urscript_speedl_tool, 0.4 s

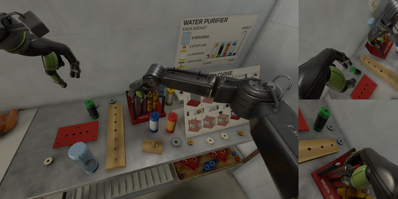R -56 450 472, 4 100 7, -72 -2 70, 21, tips 16 29 124, 24 67 125, 6 64 124, -10 43 56, -22 42 51. L -241 221 324, 0 100 1, -20 1 -98, 35, tips 15 -22 124, 24 -72 126, 6 -72 125, -10 -40 66, -21 -39 60. Base. Head 2 43. Camera 1402, 0 69 72, 100 0 0

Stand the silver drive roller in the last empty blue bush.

speedl(in_tool([0.000, 0.000, 0.002, 0.00, 0.00, 0.00]), a=5) # right
rq_move(185) # right
set_thumb([-0.007, -0.067, 0.021]) # right
set_index([0.006, 0.045, 0.012]) # right
set_middle([0.001, 0.028, 0.007]) # right
set_ring([0.000, 0.000, 0.000]) # right
set_little([0.000, 0.000, 0.000]) # right
speedl(in_tool([0.000, 0.000, 0.000, 0.00, 0.00, 0.00]), a=5) # left
rq_move(161) # left
set_thumb([0.000, 0.000, 0.000]) # left
set_index([0.000, 0.000, 0.000]) # left
set_middle([0.000, 0.000, 0.000]) # left
set_ring([0.000, 0.000, 0.000]) # left
set_little([0.000, 0.000, 0.000]) # left
set_base([0.000, 0.000, 0.000])
set_head([0.00, 0.00])
